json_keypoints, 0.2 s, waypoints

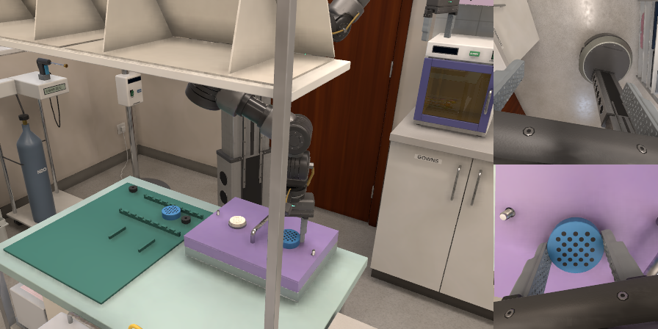R 571 -319 88, 0 0 -100, -58 -81 0, 57. L 399 411 511, 0 0 -100, 0 -100 0, 110. Base. Camera 1314 -957 760, -75 50 -43, 55 83 1
{"right": {"points": [570.4, -318.1, 208.0, 593.3, -287.4, 87.9, 548.4, -349.8, 88.0]}, "left": {"points": [399.4, 410.9, 631.2, 399.5, 346.0, 511.1, 399.3, 476.0, 511.2]}, "base": [0.0, 0.0, 0.000]}

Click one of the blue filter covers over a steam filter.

{"right": {"points": [570.6, -318.6, 206.4, 590.8, -291.2, 86.4, 551.1, -346.3, 86.4]}, "left": {"points": [399.5, 411.2, 630.9, 399.6, 346.2, 510.9, 399.4, 476.2, 510.9]}, "base": [0.1, -0.1, 0.000]}
